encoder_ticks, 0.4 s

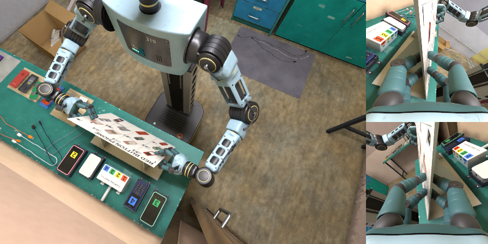R joints -1 45 -10 96 117 -76 30, 403 -176 959, 3 95 -30, 87 -17 -46, 0, tips 19 -7 130, 19 7 131, -19 8 131, -19 -6 130. L joints 4 44 -11 92 116 -81 29, 411 180 960, -2 -95 -30, -88 -13 46, 0, tips 19 7 130, 19 -7 130, -19 -8 130, -19 6 130. Torso joints 774. Base. Camera 480 335 1774, -29 -15 -95, -45 89 -1
2037,2563,1934,3146,3378,1181,2388,0,19,-7,130,19,7,131,-19,8,131,-19,-6,130,2089,2544,1920,3094,3369,1125,2374,0,19,7,130,19,-7,130,-19,-8,130,-19,6,130,774,0,0,2048

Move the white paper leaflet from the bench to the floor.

2031,2570,1944,3161,3383,1183,2399,0,19,2,126,19,-9,122,-19,-6,124,-19,10,123,2087,2550,1927,3106,3374,1126,2385,0,19,-2,126,19,8,123,-19,6,124,-19,-8,123,774,0,0,2048
